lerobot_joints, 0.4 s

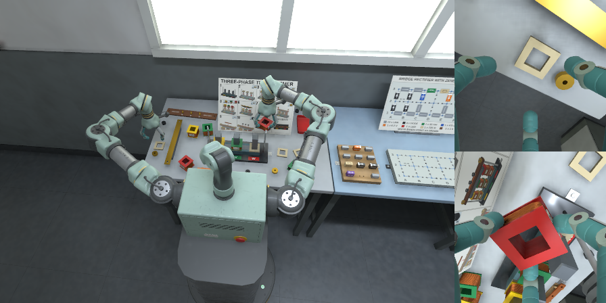R joints 103 25 -101 81 -111 106 24, 568 -139 162, 0 -1 -100, -100 6 0, 58, tips 0 -38 146, 29 17 146, -34 20 146. L joints 107 62 -116 89 -110 94 -124, 499 445 91, 0 0 -100, -50 -87 0, 77, tips 0 46 147, 40 -23 147, -41 -23 146. Torso joints 311. Base. Camera -364 -79 1175, 58 9 -81, 11 -99 -3
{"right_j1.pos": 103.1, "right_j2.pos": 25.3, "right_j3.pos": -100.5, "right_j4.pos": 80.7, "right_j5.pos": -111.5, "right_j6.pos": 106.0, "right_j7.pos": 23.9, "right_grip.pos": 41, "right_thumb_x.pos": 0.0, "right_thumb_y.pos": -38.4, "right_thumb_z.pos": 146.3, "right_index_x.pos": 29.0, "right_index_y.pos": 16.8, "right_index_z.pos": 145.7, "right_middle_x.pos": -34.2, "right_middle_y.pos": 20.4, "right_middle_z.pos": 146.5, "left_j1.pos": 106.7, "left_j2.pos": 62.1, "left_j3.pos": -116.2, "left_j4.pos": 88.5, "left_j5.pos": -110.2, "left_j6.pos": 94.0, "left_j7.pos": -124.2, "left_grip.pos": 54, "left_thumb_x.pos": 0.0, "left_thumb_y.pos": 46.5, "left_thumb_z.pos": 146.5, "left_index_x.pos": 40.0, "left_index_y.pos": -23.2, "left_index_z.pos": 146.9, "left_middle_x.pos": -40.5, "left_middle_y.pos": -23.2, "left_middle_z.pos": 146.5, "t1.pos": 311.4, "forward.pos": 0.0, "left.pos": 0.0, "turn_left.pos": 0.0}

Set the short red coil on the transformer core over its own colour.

{"right_j1.pos": 104.9, "right_j2.pos": 20.7, "right_j3.pos": -94.8, "right_j4.pos": 84.7, "right_j5.pos": -112.6, "right_j6.pos": 112.1, "right_j7.pos": 61.8, "right_grip.pos": 31, "right_thumb_x.pos": 0.0, "right_thumb_y.pos": -24.4, "right_thumb_z.pos": 142.7, "right_index_x.pos": 17.0, "right_index_y.pos": 10.8, "right_index_z.pos": 141.7, "right_middle_x.pos": -18.1, "right_middle_y.pos": 5.4, "right_middle_z.pos": 140.5, "left_j1.pos": 106.8, "left_j2.pos": 62.1, "left_j3.pos": -116.2, "left_j4.pos": 88.7, "left_j5.pos": -110.3, "left_j6.pos": 94.1, "left_j7.pos": -124.0, "left_grip.pos": 54, "left_thumb_x.pos": 0.0, "left_thumb_y.pos": 46.6, "left_thumb_z.pos": 146.5, "left_index_x.pos": 39.9, "left_index_y.pos": -23.1, "left_index_z.pos": 147.0, "left_middle_x.pos": -39.8, "left_middle_y.pos": -22.3, "left_middle_z.pos": 146.5, "t1.pos": 311.4, "forward.pos": 0.0, "left.pos": 0.0, "turn_left.pos": 0.0}
